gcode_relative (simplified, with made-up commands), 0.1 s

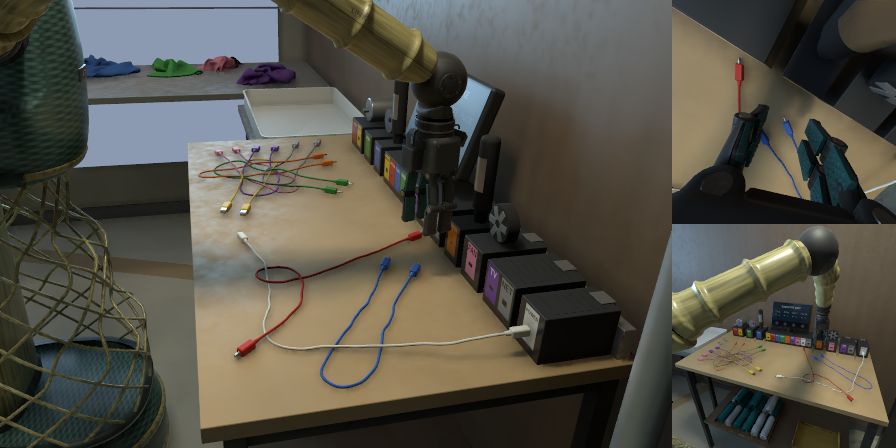R 852 -497 96, 0 -1 -100, 34 -94 1, 50. Base. Camera 565 -1401 523, 13 89 -43, 99 -13 2

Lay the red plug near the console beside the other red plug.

G91 G1 X-0.8 Y26.2 Z-4.3 A0.1 B0.5 C1.3 S55.6
